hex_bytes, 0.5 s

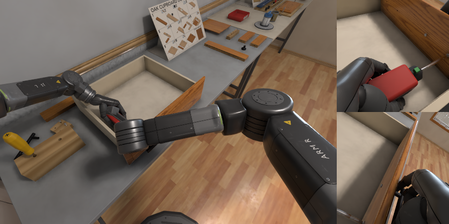R -45 508 309, -10 99 13, 67 -3 75, 58, tips 14 -6 125, 14 90 126, 7 45 63, -10 43 56, -22 41 51. L -212 542 389, 24 79 -57, -81 -15 -56, 15, tips 20 -32 123, 24 -74 126, 5 -49 112, -10 -37 102, -22 -40 100. Base. Head 5 48. Camera 583, 0 77 64, 100 0 0

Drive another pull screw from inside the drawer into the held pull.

8008008008008008008C38008008008008008008008008008008008008008008008057FE807800800800FE6800800800800800800800800800800800800800800800800800800800800
